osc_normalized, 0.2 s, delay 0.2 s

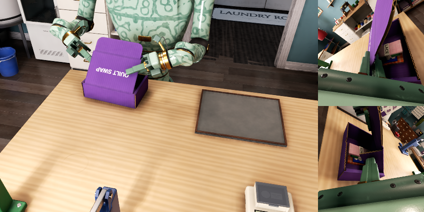R 388 -152 995, 50 80 -34, 67 -10 73, 0. L 439 14 999, 22 -91 -35, -68 12 -73, 7. Base. Camera 1326 295 1588, -76 -15 -63, -20 98 1

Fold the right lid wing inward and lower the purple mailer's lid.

[-0.002, 0.002, -0.004, 0.000, 0.000, 0.000, 1.00, 0.002, 0.002, -0.003, 0.000, 0.000, 0.000, 1.00, 0.000, 0.000, 0.000]
